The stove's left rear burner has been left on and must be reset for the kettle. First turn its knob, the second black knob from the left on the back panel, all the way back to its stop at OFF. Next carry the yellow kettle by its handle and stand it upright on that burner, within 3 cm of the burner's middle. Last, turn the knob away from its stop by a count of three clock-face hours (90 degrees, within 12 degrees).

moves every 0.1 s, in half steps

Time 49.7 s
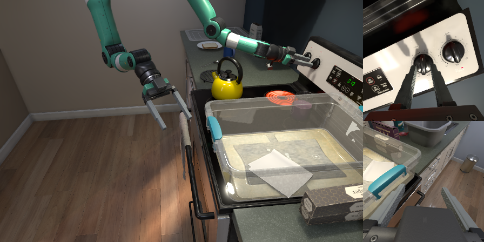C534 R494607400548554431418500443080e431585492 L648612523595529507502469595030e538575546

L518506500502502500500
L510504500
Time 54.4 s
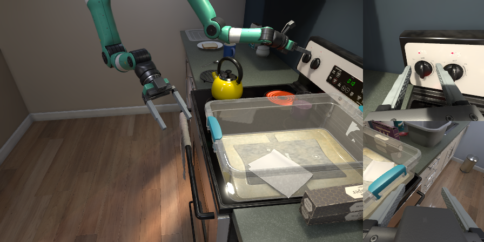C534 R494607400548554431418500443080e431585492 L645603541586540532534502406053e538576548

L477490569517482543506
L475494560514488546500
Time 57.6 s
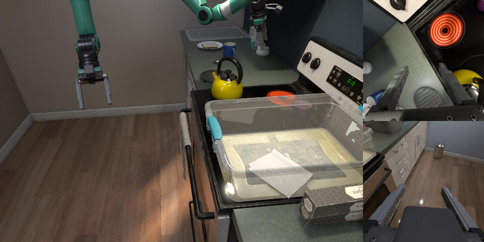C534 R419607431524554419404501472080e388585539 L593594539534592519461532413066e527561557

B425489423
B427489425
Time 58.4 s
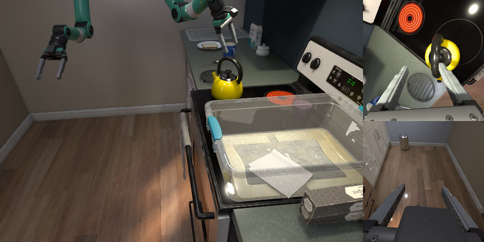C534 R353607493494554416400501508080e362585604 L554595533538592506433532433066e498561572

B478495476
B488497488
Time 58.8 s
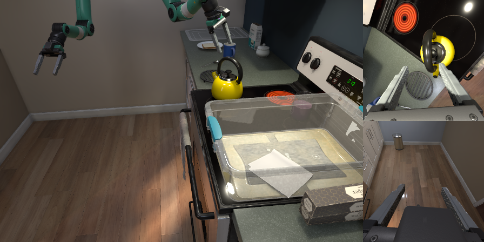C534 R347607502490554416401500512080e361585612 L549594532538592504430532436066e495561575

hold
hold
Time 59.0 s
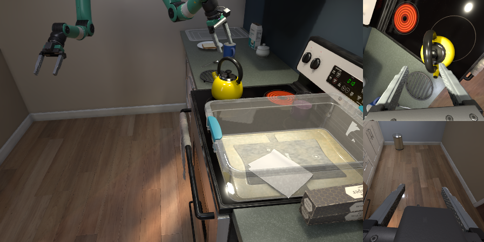C534 R347607501490554416401500512080e361585612 L549594532538592504430532435066e495561575

hold
L510524490500502500500
L522548482500504500496
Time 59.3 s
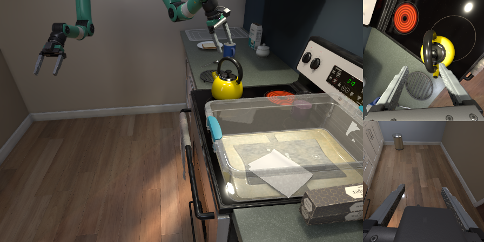C534 R347607501490554416401500512080e361585612 L549595532538592504430532436066e495561575

L531570478
L533574479500504498491
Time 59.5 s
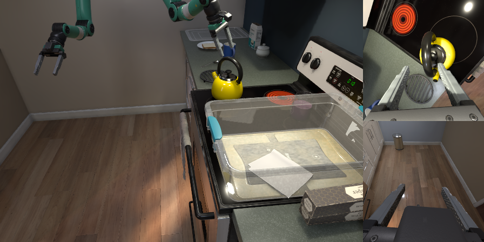C534 R347607501490554416401500512080e361585612 L551600530538592503429532437062e496561575

L532570485
L527562488498502498490
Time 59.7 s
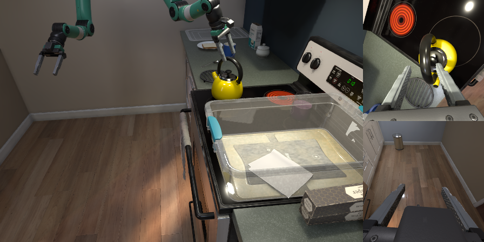C534 R347607501490554416401500512080e361585612 L554606529539592504429532437054e497560574

L522550493
L515536495
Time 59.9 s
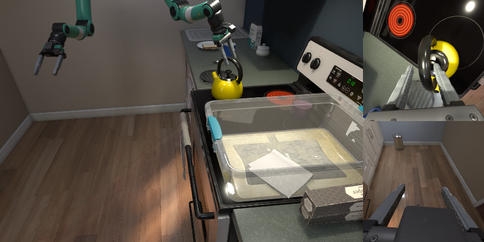C534 R347607501490554416401500512080e361585612 L556610528539592503429532437044e497559574

L509522498
hold
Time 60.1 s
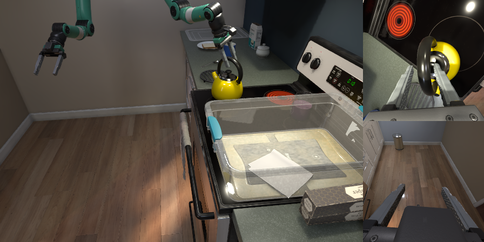C534 R347607501490554416401500512080e361585612 L557612528539592503429532437044e498559574

L502504500
L500502500500500500460
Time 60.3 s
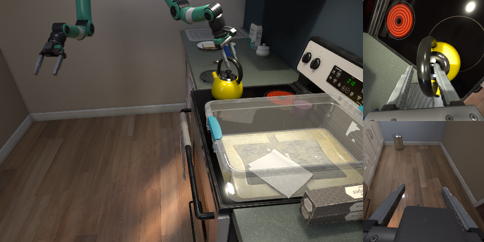C534 R347607501490554416401500512080e361585612 L557613528539592503429532437044e498559575

L500500500500500500460
L500500500500500500460
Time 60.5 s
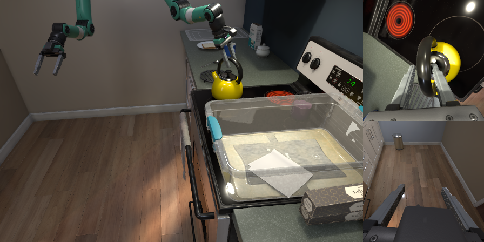C534 R347607501490554416401500512080e361585612 L557613528539592503429532437029e498559575

L500500500500500500471
hold
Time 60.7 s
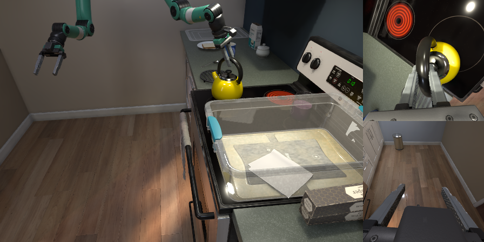C534 R347607501490554416401500512080e361585612 L557613528539592503429532437019e498559574

hold
hold
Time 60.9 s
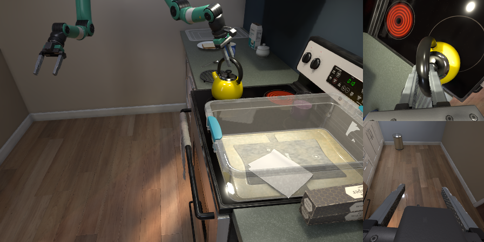C534 R347607501490554416401500512080e361585612 L557613528539592503429532437019e498559574

hold
L503484507500498500500
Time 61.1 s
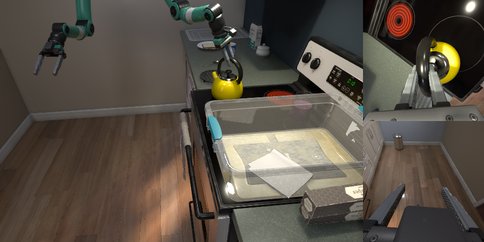C534 R347607501490554416401500512080e361585612 L557613528539592503429532437019e498559574

L502470517500496500500
L505456542500488500500
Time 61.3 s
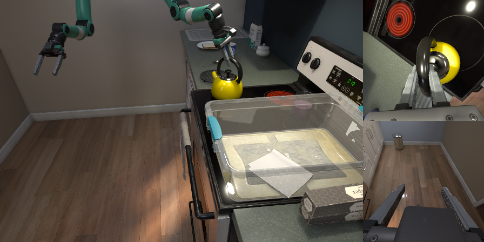C534 R347607501490554416401500512080e361585612 L557613529539592503429532437019e498560575

L508448565500482500500
L509450592500476500500
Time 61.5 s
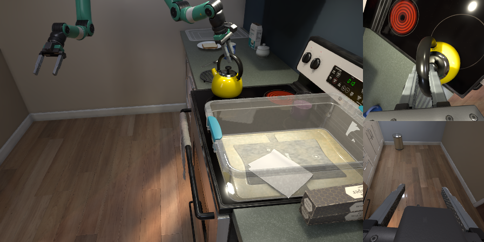C534 R347607501490554416401500512080e361585612 L557609533538592504432532434019e498561577

L508462612500476500500
L509472617500478498500
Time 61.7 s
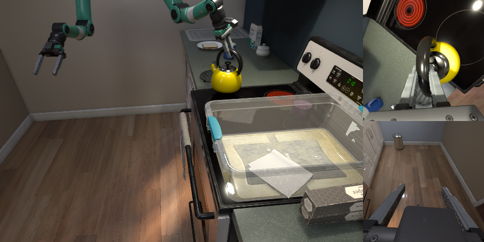C534 R347607501490554416401500512080e361585612 L558606539538592507435531431019e498565580

L510484613500482498500
L509490600500486498500
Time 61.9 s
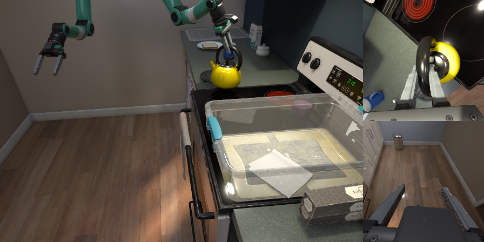C534 R347607501490554416401500512080e361585612 L558604550538592509440532426019e498569585

L507494579500490500500
L505494550
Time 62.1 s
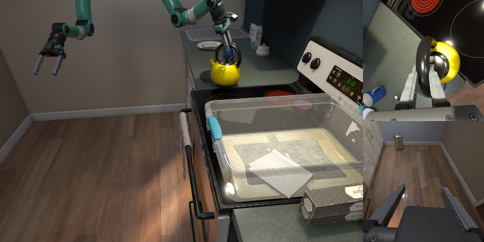C534 R347607501490554416401500512080e361585612 L559604558537592510442532425019e498571589

L503494525500496500500
hold
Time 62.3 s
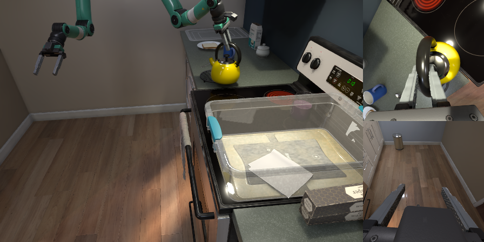C534 R347607501490554416401500512080e361585612 L559605561537592510443532424019e497572591

hold
hold
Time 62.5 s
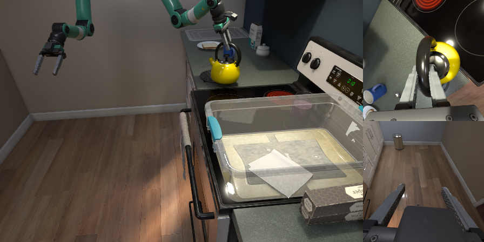C534 R347607501490554416401500512080e361585612 L559604561537592511444532424019e497572591

hold
hold
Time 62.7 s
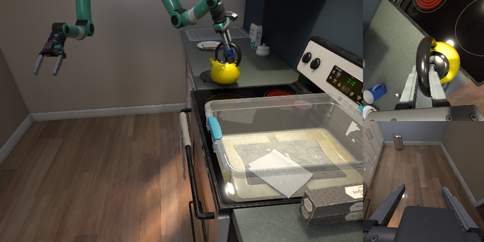C534 R347607501490554416401500512080e361585612 L559604561537592511444532424019e497572591

L502494498
L503494497
